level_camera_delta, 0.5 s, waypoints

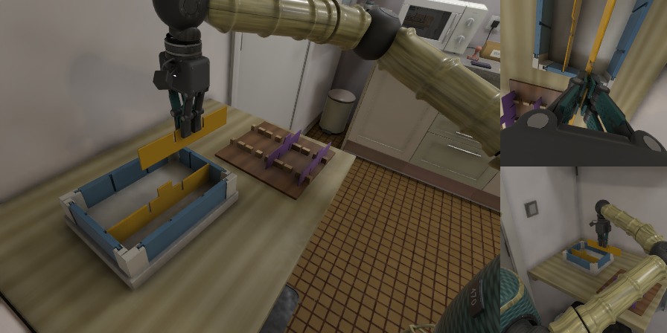R -102 309 500, 0 100 0, -81 0 59, 3. Camera 471, 6 63 77, 100 -10 0

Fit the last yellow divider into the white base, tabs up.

R432507421500499501498
